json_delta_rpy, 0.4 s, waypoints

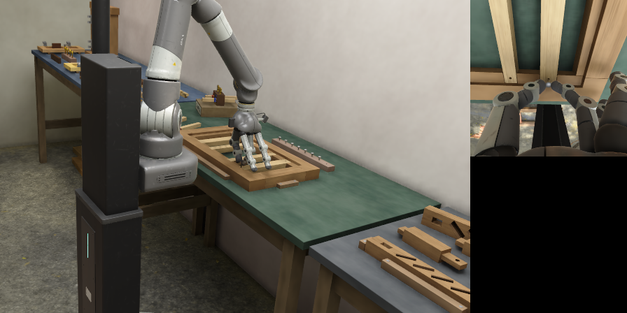R 412 33 969, -1 -4 -100, -2 -100 4, 9, tips 0 -17 176, 30 115 164, 0 15 178, -30 116 164. Base. Camera -623 -1294 1584, 57 75 -34, 81 -58 9

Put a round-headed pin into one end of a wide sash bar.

{"arm": {"position": {"x": 0.1, "y": -0.2, "z": -2.3}, "rotation": {"roll": 0.0, "pitch": -0.1, "yaw": 0.0}, "grip": 0.00, "thumb": {"thumb_x": 0.0, "thumb_y": 2.7, "thumb_z": -0.9}, "index": {"index_x": 0.0, "index_y": -0.1, "index_z": 0.1}, "middle": {"middle_x": 0.0, "middle_y": -4.9, "middle_z": -1.6}, "ring": {"ring_x": 0.0, "ring_y": 3.2, "ring_z": -2.7}}}
